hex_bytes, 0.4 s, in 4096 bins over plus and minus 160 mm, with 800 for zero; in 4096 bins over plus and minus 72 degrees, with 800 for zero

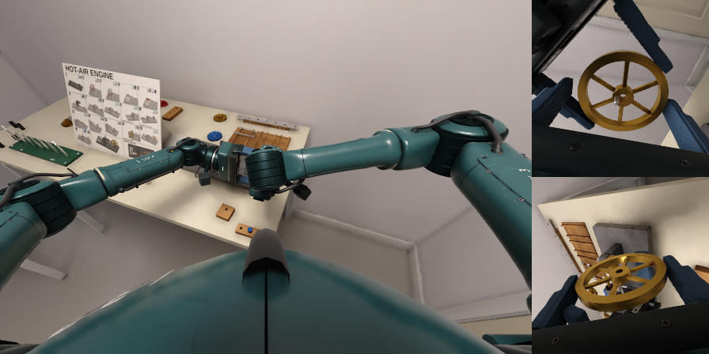R 1 409 352, 1 78 63, -26 61 -75, 99. L -5 410 360, 97 16 -20, -15 99 8, 109. Base. Head 0 50. Camera 561, 0 77 64, 100 0 0

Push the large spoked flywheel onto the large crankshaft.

8008008008008008003068067F57B2800800800000800800800800800
